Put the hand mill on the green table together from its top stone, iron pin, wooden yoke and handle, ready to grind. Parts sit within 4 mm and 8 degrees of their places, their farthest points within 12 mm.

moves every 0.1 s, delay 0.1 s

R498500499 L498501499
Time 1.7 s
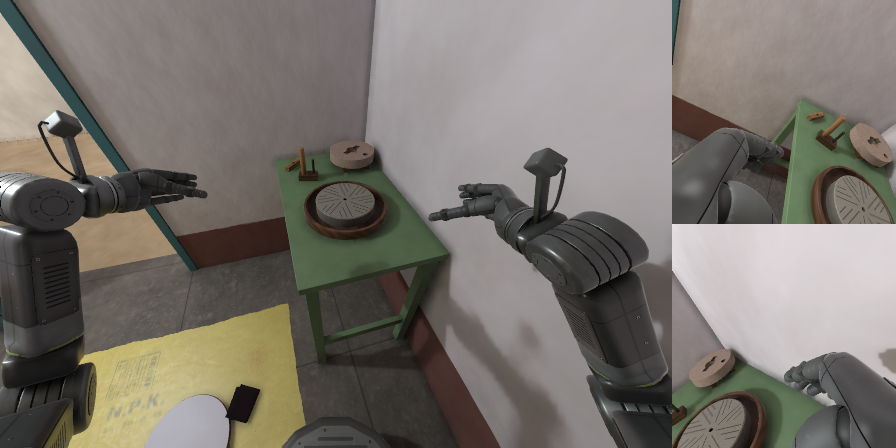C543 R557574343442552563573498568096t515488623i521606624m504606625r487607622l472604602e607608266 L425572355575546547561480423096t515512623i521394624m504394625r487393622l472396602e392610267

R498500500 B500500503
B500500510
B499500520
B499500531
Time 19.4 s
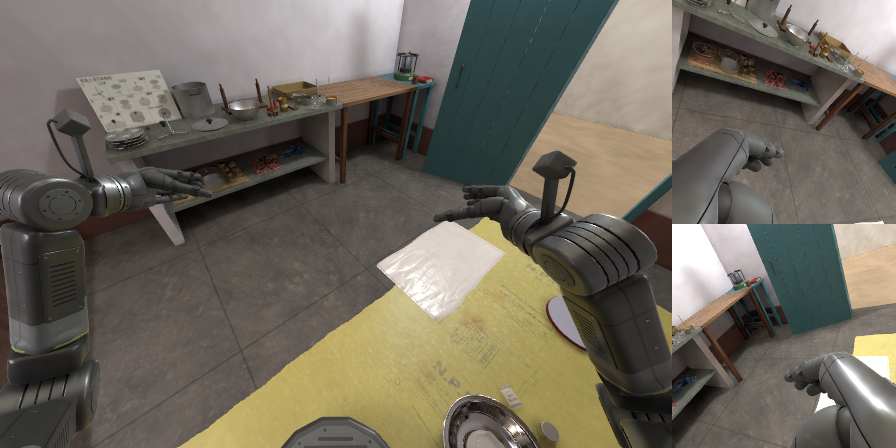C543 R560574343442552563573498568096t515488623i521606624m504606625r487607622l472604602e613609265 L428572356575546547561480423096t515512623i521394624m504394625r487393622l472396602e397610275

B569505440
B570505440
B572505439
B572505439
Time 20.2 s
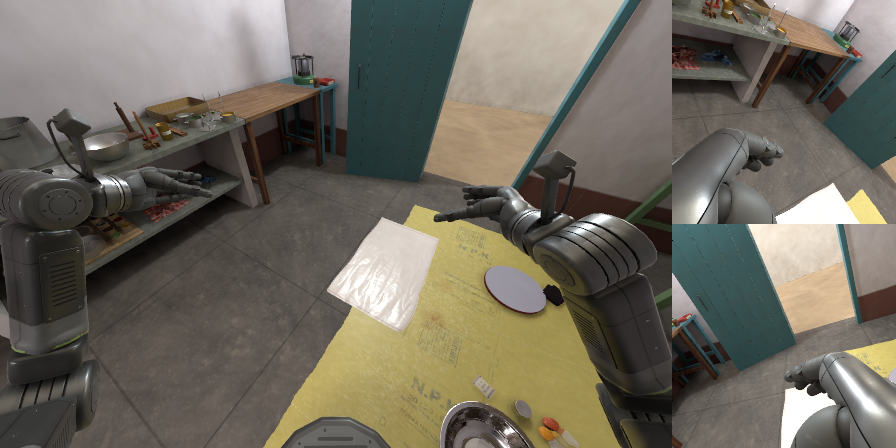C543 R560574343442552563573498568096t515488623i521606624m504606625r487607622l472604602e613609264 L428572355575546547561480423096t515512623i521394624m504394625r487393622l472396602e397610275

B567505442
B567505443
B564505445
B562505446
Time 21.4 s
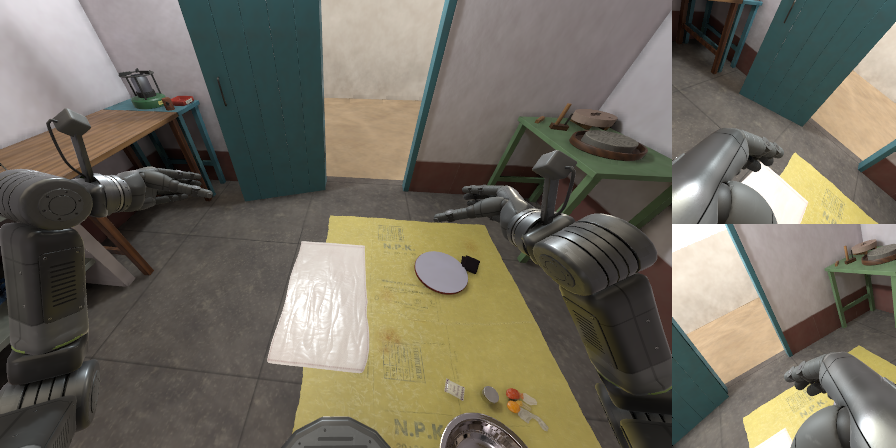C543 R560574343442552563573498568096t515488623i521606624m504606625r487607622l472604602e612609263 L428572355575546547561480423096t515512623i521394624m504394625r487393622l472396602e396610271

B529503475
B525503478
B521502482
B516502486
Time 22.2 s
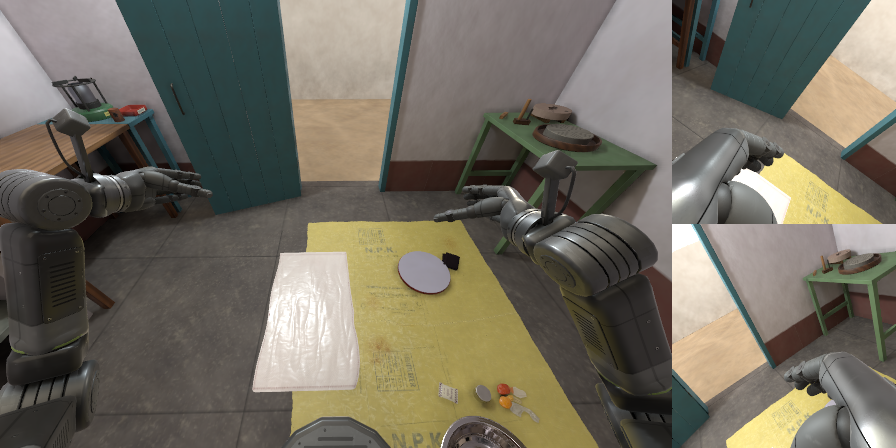C543 R560574343442552563573498569096t515488623i521606624m504606625r487607622l472604602e612609262 L428572355575546547561480423096t515512623i521394624m504394625r487393622l472396602e396610268

hold
hold
hold
B502501499
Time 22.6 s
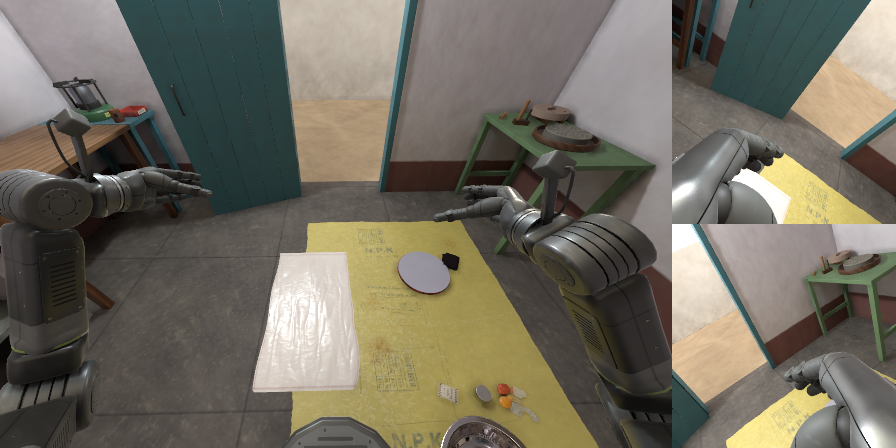C543 R560574343442552563573498568096t515488623i521606624m504606625r487607622l472604602e612609263 L428572355575546547561480423096t515512623i521394624m504394625r487393622l472396602e396610268

B506502498
B510503496
B515504494
B519505492
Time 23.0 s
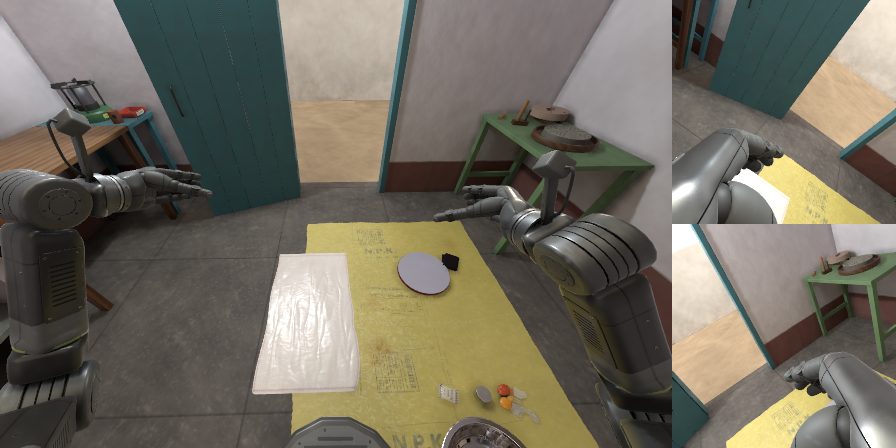C543 R560574343442552563573498568096t515488623i521606624m504606625r487607622l472604602e612609264 L428572356575546547561480423096t515512623i521394624m504394625r487393622l472396602e396610270

B524506491
B528507489
B532508488
B535509486
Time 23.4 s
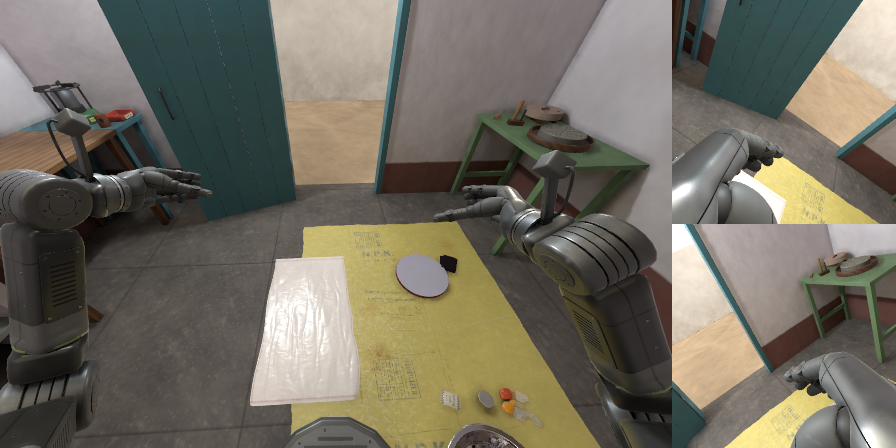C543 R560574343442552563573498568096t515488623i521606624m504606625r487607622l472604602e612609265 L428572356575546547561480423096t515512623i521394624m504394625r487393622l472396602e396610271

B539511485
B543512483
B547512481
B550512480
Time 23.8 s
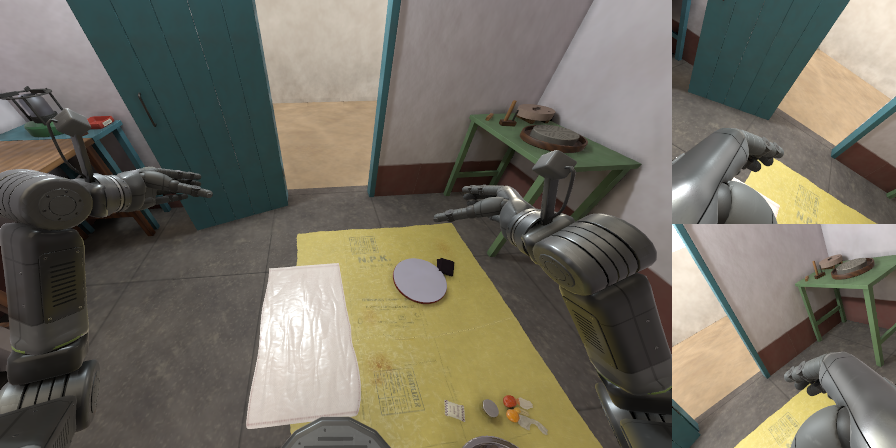C543 R560574343442552563573498568096t515488623i521606624m504606625r487607622l472604602e611609266 L428572356575546547561480423096t515512623i521394624m504394625r487393622l472396602e395610273

B554514479
B556515479
B560515476
B561515475
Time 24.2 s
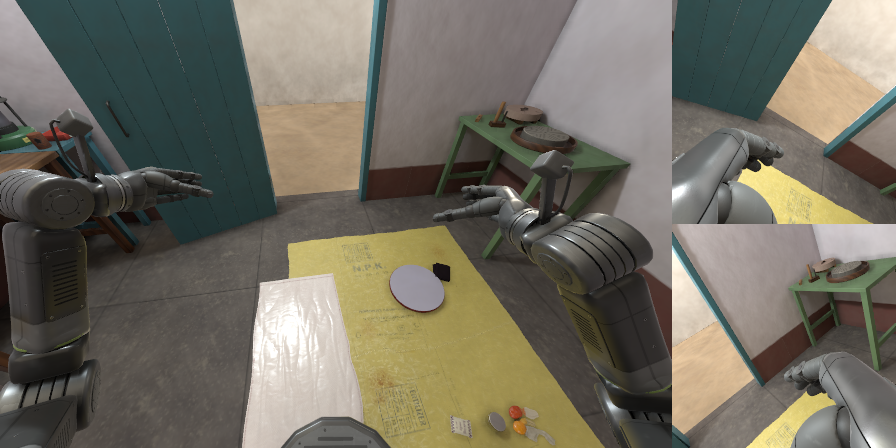C543 R560574343442552563573498568096t515488623i521606624m504606625r487607622l472604602e612609265 L428572356575546547561480423096t515512623i521394624m504394625r487393622l472396602e396610272

B563516475
B566517475
B567517475
B569516473
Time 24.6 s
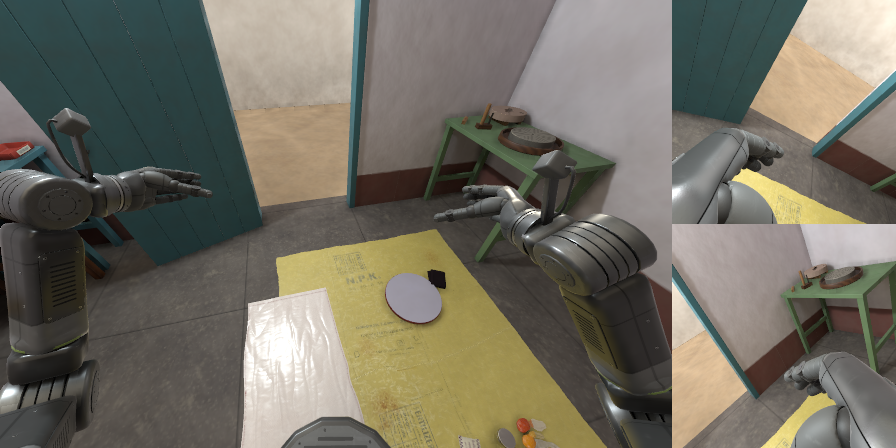C543 R561574344442552563573498568096t515488623i521606624m504606625r487607622l472604602e613609267 L429572356575546548561480423096t515512623i521394624m504394625r487393622l472396602e397610275

B570516472
B573518471
B572518471
B573519472
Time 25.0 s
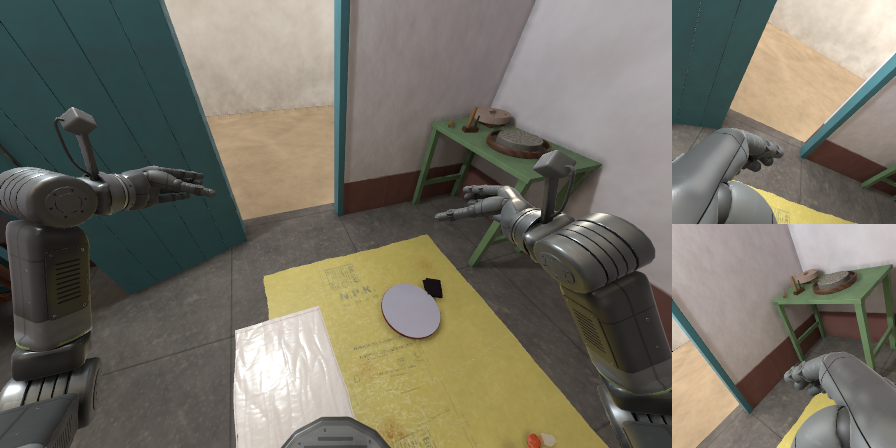C543 R562574344442552563573498568096t515488623i521606624m504606625r487607622l472604602e614609266 L430572357575546547561480423096t515512623i521394624m504394625r487393622l472396602e399610275

B573519471
B573519471
B573518471
B572518472
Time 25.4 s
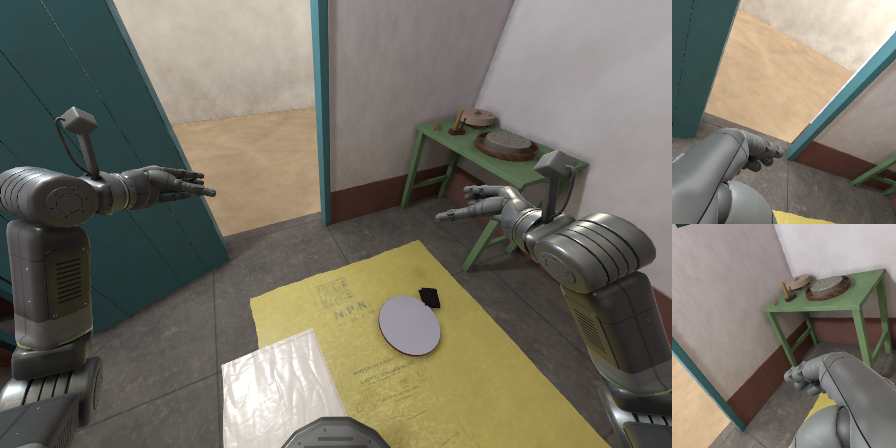C543 R562574344442552563573498568096t515488623i521606624m504606625r487607622l472604602e613609266 L430572357575546547561480423096t515512623i521394624m504394625r487393622l472396602e397610275

B572517472
B570517473
B568516474
B567516474
